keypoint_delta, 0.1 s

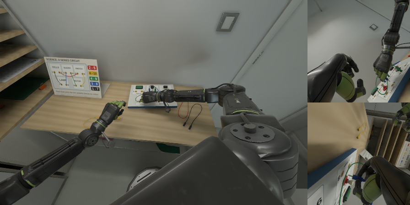R -65 564 524, -36 52 77, -91 0 -42, 1, tips 18 34 106, 19 56 108, 7 45 64, -10 42 57, -22 41 52. L -170 470 359, 34 50 80, -41 84 -35, 10, tips 18 -29 106, 18 -65 107, 7 -43 74, -10 -40 67, -21 -39 60. Base. Head -29 50. Camera 641, 0 77 64, 100 0 0

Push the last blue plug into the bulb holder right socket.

R500500500496500498504500501t500504498i501496498m500500500r500500500l500500500 L500500500498504499502497502t500501500i500500500m500500500l500500500 E500500
